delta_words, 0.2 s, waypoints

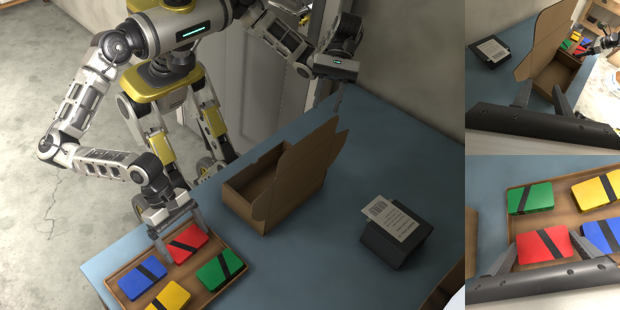R -89 867 512, 41 82 -39, -69 0 -72, 102. L 251 672 793, -25 65 -72, -95 0 32, 40. Base. Camera 889, 2 74 68, 100 -2 0

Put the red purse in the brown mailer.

R right 0 close 16 L right 0 B500500500
